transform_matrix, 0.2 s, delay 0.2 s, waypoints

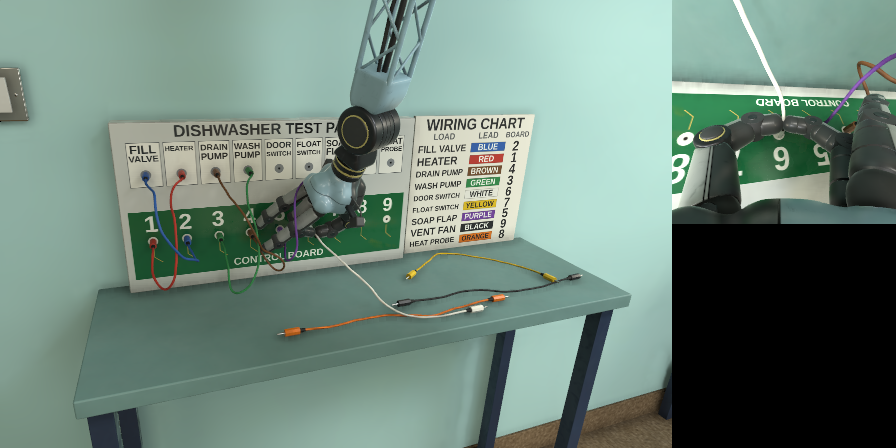R 821 64 100, 51 2 -86, 21 97 15, 0, tips 0 -13 157, 30 108 170, 0 8 158, -30 107 169. Camera 118 625 450, 70 -62 -34, -66 -75 3
matrix: -0.833 0.212 0.511 0.821 0.258 0.966 0.019 0.064 -0.489 0.148 -0.859 0.100; gripper: 0.000; thumb: 0.000 -0.013 0.157; index: 0.030 0.108 0.170; middle: 0.000 0.008 0.158; ring: -0.030 0.107 0.169

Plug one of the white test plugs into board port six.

matrix: -0.829 0.213 0.516 0.832 0.260 0.966 0.019 0.059 -0.494 0.150 -0.856 0.103; thumb: 0.000 -0.011 0.156; index: 0.030 0.117 0.163; middle: 0.000 0.004 0.157; ring: -0.030 0.114 0.165
